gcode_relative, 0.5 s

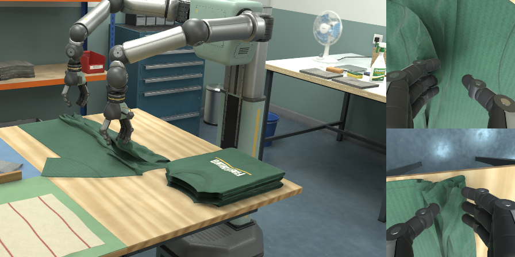R 606 -325 81, -1 0 -100, -100 1 1, 32, tips 0 -26 145, 23 24 147, 0 24 147, -23 24 147. L 691 168 83, 0 0 -100, 100 1 0, 32, tips 0 26 145, 23 -24 147, 0 -24 147, -23 -24 147. Base. Camera 1603 1670 733, -61 -72 -32, -78 63 8

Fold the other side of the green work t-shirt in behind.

T1 G91 G1 X1.1 Y1.1 Z-0.1 A0.0 B0.0 C0.0 S31.7
T2 G91 G1 X-1.9 Y0.3 Z0.2 A0.0 B0.0 C0.0 S32.0
